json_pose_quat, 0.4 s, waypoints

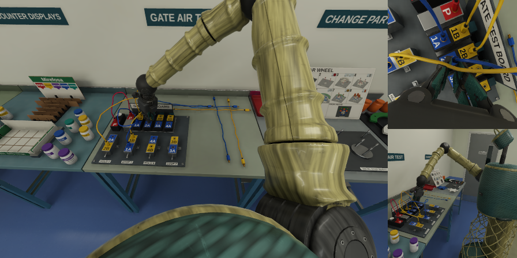R 785 -145 106, 27 8 -96, 30 -95 1, 15. Base. Head -30 46. Camera 120 -40 670, 60 -35 -72, -50 -87 0
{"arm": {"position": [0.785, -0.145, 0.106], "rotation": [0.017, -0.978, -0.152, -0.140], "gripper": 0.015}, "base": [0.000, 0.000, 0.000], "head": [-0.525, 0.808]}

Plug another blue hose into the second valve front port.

{"arm": {"position": [0.786, -0.146, 0.106], "rotation": [0.018, -0.978, -0.152, -0.139], "gripper": 0.000}, "head": [-0.523, 0.807]}
